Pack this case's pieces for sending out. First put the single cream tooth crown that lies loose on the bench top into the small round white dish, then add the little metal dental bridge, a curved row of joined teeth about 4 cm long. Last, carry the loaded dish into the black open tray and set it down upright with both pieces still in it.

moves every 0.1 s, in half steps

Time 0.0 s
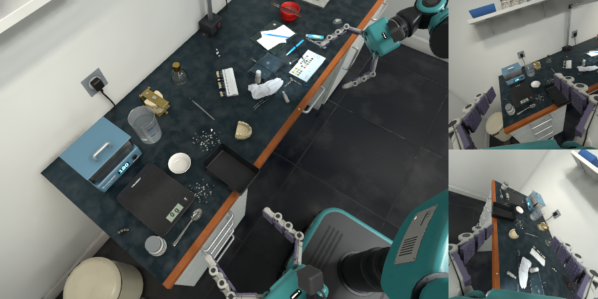C562 R570643387414542472454458578116e650544344 L501623273441528575579505561116e606535236

R501496499 L501498499
R501500499 L501502499
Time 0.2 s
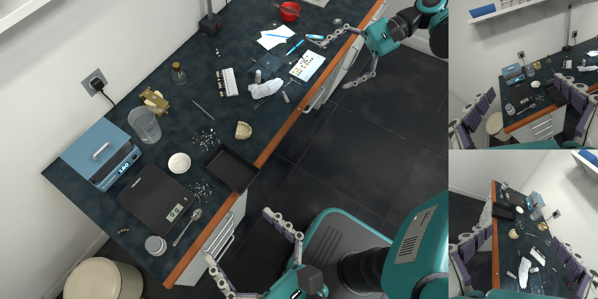C562 R570643387414542472454458578116e650544344 L501623273441529575579505561116e606535236

R501510499e499516501 L501510499e497514500
R501526499e499530501 L501524499e500530500
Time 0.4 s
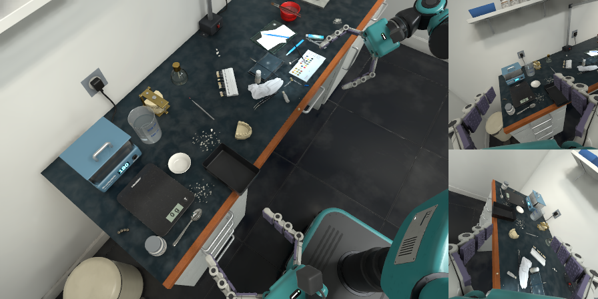C562 R570644387414542472454458578116e649545344 L501624273441529575579505561116e606535236

R501542499e499546501 L501542499e497544500
R501554499e497554508 L501554499e484550498
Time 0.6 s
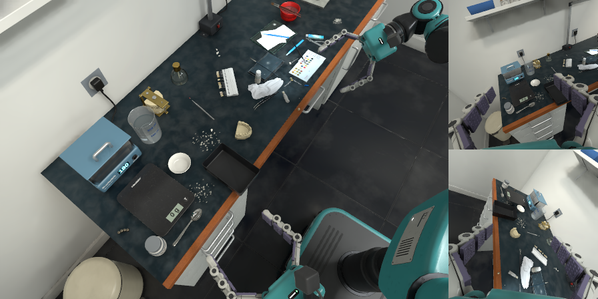C562 R570648387414542472454458578116e649548344 L501629273441529575579505561116e606539236

R501558499e495556510 L501558499e482552498
R501554499e497554508 L501554499e487552498
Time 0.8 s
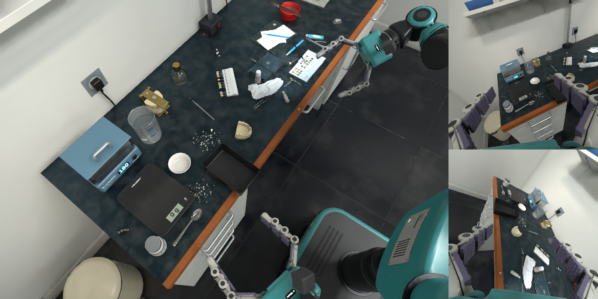C562 R569654387414542472454458578116e649553345 L501634273441528575579505561116e604543236

R501550499e500552503 L503550497e496552498
R503548497e500552500 L503548497e500552500
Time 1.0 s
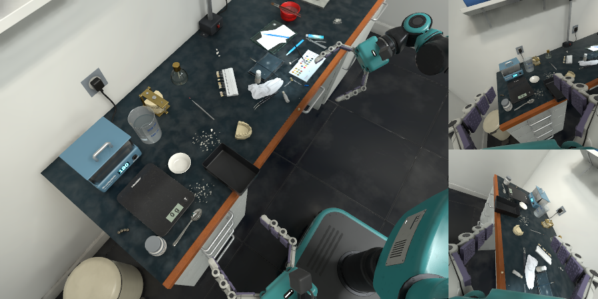C562 R570658387414542472454458578116e649558346 L501638273441528575579505561116e604548235

R501548499e500552500 L503548497e500552500
R501548499e500552500 L501548499e500552500
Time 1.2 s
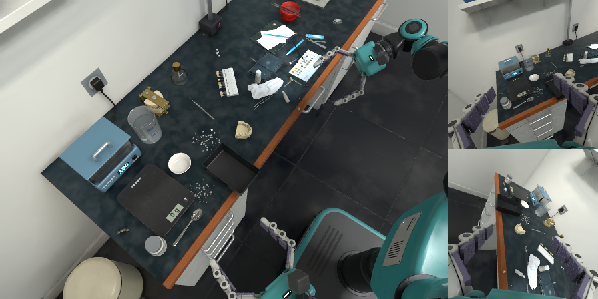C562 R570663387414542472454458578116e649562346 L501643273441528575579505561116e604552235

R501548499e499552501 L501550499e497552500
R501550499e499554501 L501550499e497552500
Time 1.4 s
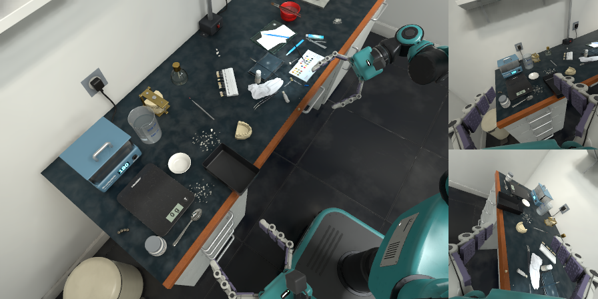C562 R570667387414542472454458578116e649567346 L501647273441528575579505561116e604557235

R501548499e500552500 L501548499e500552500
R501546499e500552500 L501546499e500552500
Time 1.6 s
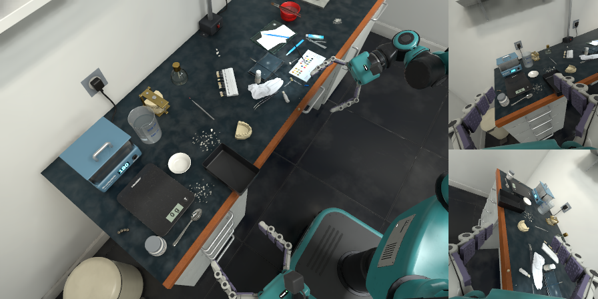C562 R570672387414542472454458578116e649571346 L501652273441528575579505561116e603561235

R501542499e502550496 L501544499e507552502
R501536499e505546490 L501536499e517552503
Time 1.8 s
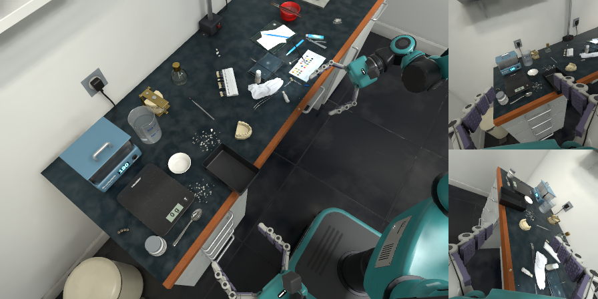C562 R570675387414542472454458578116e649575345 L501656273441529575579505561116e604565236

R501522499e503532492 L501522499e516536502
hold
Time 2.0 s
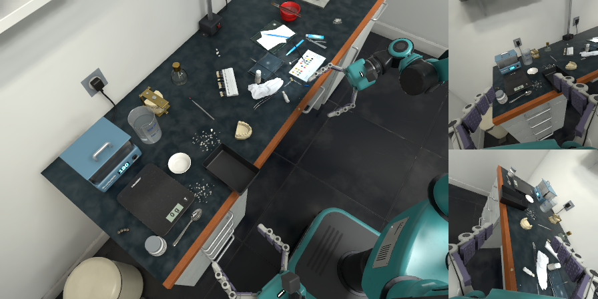C562 R570677387414542472454458578116e649579344 L501658273441529575579505561116e606569236

hold
hold
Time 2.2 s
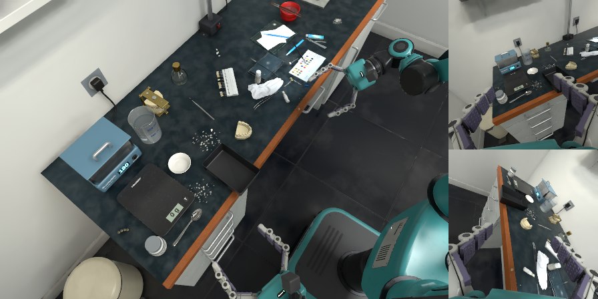C562 R570677386414542472454458578116e650579344 L501658273441529575579505561116e607570236

R501502501499502499460
R505514511495510494460
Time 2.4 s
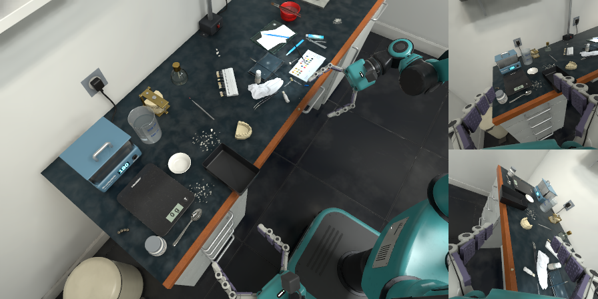C562 R570678387414542472454458578116e650579344 L501658273441529575579505561116e606570236

R511530523489520488460
R514542533484528482500
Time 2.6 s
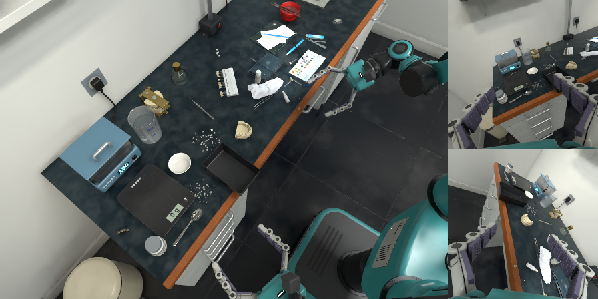C562 R570681389414544476458463583095e649580345 L501658273441529575579505561116e606570236

R516548537481532480460
R516548537479532478460
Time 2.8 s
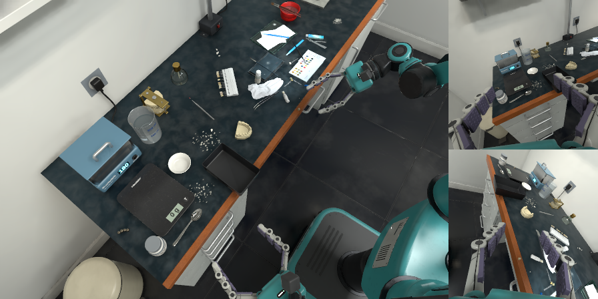C562 R571684392414547480462469587076e649581347 L501658273441529575579505561116e606570236

R516550537479532478460
R516550537481534480460
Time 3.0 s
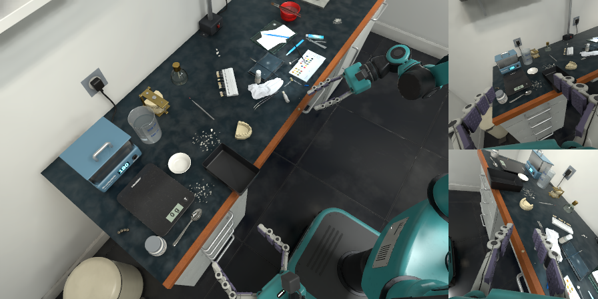C562 R573689395416552485469477592045e649582348 L501658273441529575579505561116e606570236

R516550540481534480476
R517550539479534478500
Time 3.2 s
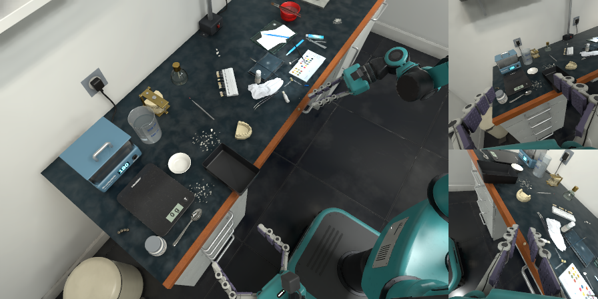C562 R574694399418557491480486597022e648583350 L501658273441529575579505561116e606570236

R517548539479534478500
R514546536481532480500
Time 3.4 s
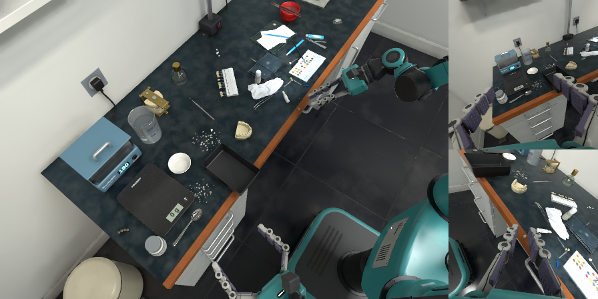C562 R575698402421560494486492599022e647584352 L501658273441529575579505561116e606570236

R513542532484528482500
R509528522489518488500
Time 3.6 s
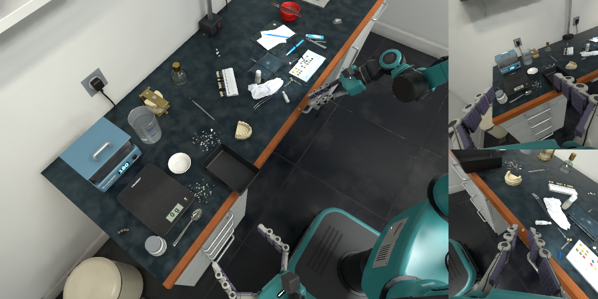C562 R576703405424565498496499600022e646585353 L501658273441529575579505561116e606570236

hold
R503502503499504496500
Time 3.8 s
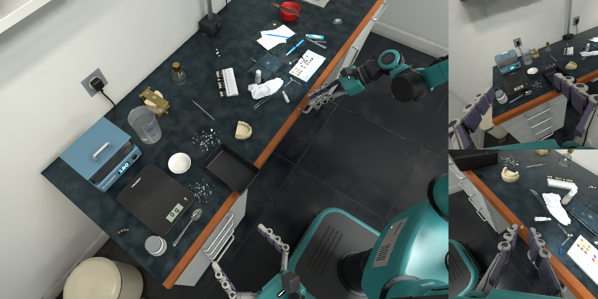C562 R577704406425566499499500600022e646586354 L501658273441529575579505561116e606570236

hold
hold
